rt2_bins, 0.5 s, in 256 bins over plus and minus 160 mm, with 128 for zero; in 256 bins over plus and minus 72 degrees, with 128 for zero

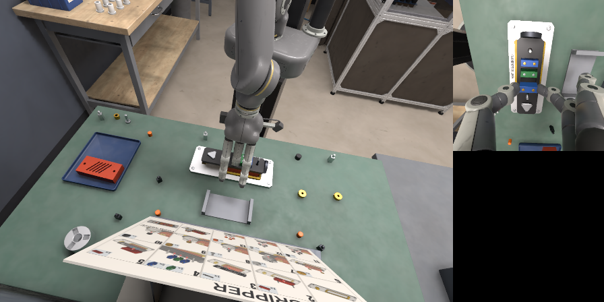R 423 115 94, 0 0 -100, 95 31 0, 30, tips 0 -28 175, 30 105 172, 0 25 177, -30 95 176. Base. Camera 817 231 641, -56 -22 -80, -47 88 9

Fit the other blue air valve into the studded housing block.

0 128 128 122 128 127 128 230 128 128 128 128 128 128 128 128 128 128 128 128 128 128 128
